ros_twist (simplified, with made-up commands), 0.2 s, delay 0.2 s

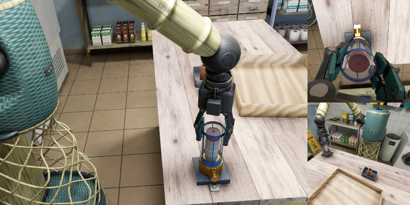R 768 -315 1013, 0 0 -100, 96 -26 0, 57. Camera 676 -893 1511, -9 82 -57, 100 7 -5

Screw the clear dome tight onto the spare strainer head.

twist: {linear: {x: -0.002, y: 0.001, z: -0.002}, angular: {x: -0.01, y: -0.02, z: -2.08}}
gripper: {position: 0.044}
